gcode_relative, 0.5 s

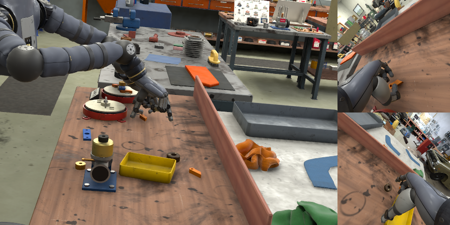R 600 -225 133, 0 0 -100, 99 16 0, 72, tips 15 -12 123, 15 105 124, 6 44 74, -10 40 67, -21 39 60. L 538 131 22, 0 0 -100, -80 -60 0, 11, tips 17 -29 106, 18 -66 108, 6 -43 74, -10 -40 66, -21 -39 60. Camera 750 -1790 635, -6 95 -29, 99 10 11

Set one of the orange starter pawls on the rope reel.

T1 G91 G1 X0.0 Y0.0 Z0.0 A0.0 B0.0 C0.0 S71.8
T2 G91 G1 X-0.4 Y-1.0 Z-20.4 A0.0 B0.0 C0.0 S11.3
